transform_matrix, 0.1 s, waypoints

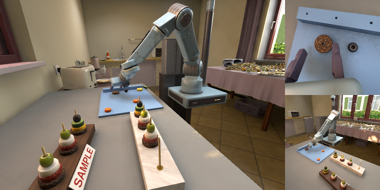R 82 -521 57, -68 -28 -68, -38 92 0, 54. Camera 903 -577 269, -92 22 -32, 24 97 -4
matrix: -0.628 -0.381 -0.678 0.082 -0.260 0.924 -0.279 -0.521 0.734 0.001 -0.680 0.057; gripper: 0.054

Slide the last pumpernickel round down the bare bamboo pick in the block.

matrix: -0.608 -0.445 -0.658 0.065 -0.303 0.896 -0.325 -0.530 0.734 0.002 -0.679 0.030
